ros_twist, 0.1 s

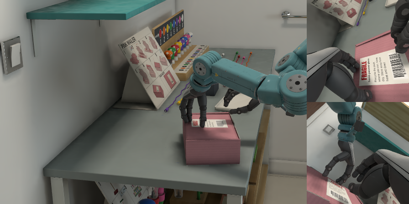R 488 88 133, 81 9 -58, 58 -7 81, 14, tips 16 33 123, 21 62 125, 4 62 125. L 596 125 98, -5 6 -100, -62 78 8, 60, tips 15 -12 124, 21 -89 125, 4 -85 125. Base. Camera 474 1650 653, 16 -94 -30, -99 -16 -3

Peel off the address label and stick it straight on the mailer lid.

right_twist: {linear: {x: 0.000, y: 0.000, z: 0.000}, angular: {x: 0.00, y: 0.00, z: 0.00}}
right_gripper: {position: 0.015}
right_thumb: {thumb_x: 0.000, thumb_y: 0.000, thumb_z: 0.000}
right_index: {index_x: 0.000, index_y: 0.000, index_z: 0.000}
right_middle: {middle_x: 0.000, middle_y: 0.000, middle_z: 0.000}
left_twist: {linear: {x: -0.005, y: -0.001, z: -0.005}, angular: {x: 0.00, y: 0.00, z: 0.00}}
left_gripper: {position: 0.060}
left_thumb: {thumb_x: 0.000, thumb_y: 0.000, thumb_z: 0.000}
left_index: {index_x: 0.003, index_y: 0.022, index_z: -0.002}
left_middle: {middle_x: -0.002, middle_y: 0.020, middle_z: 0.003}
cmd_vel: {linear: {x: 0.000, y: 0.000}, angular: {z: 0.00}}
